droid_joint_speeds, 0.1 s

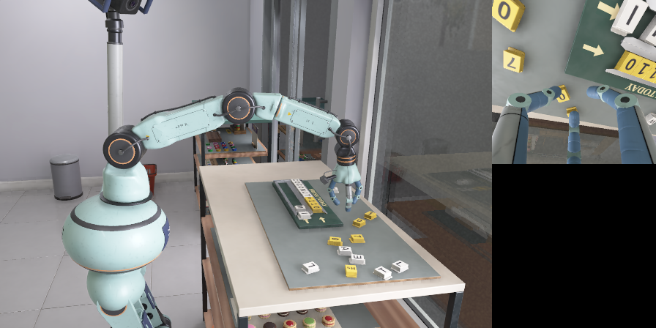R joints 10 60 47 7 64 -89, 703 -103 86, 12 7 -99, 23 97 10, 46, tips 0 -31 147, 27 16 147, -26 16 146. Torso joints 320. Base. Camera 107 -1355 658, 19 93 -31, 98 -19 1

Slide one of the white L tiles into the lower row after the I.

[0.05, 0.30, -0.50, 0.11, -0.02, -0.40, 0.68, 0.000, 0.000, 0.000, 0.000, 0.000, 0.000, 0.000, 0.000, 0.000, 0.000, 0.000, 0.000, 0.00]
